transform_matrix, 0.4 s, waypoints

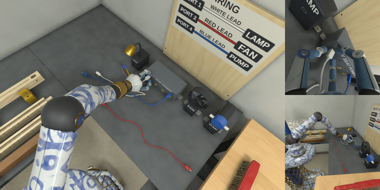R 724 242 55, 89 -1 -45, 22 -87 45, 30, tips 0 -25 146, 17 10 144, -21 13 146. Base. Camera 340 -65 826, 34 29 -90, 71 -70 4
matrix: 0.394 0.218 0.893 0.724 0.497 -0.868 -0.008 0.242 0.773 0.447 -0.450 0.055; gripper: 0.030; thumb: 0.000 -0.025 0.146; index: 0.017 0.010 0.144; middle: -0.021 0.013 0.146
base: 0.000 0.000 0.000

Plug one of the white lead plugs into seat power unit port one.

matrix: 0.373 0.246 0.894 0.691 0.516 -0.856 0.020 0.245 0.771 0.454 -0.447 0.071; gripper: 0.036; index: 0.023 0.014 0.147; middle: -0.022 0.013 0.146
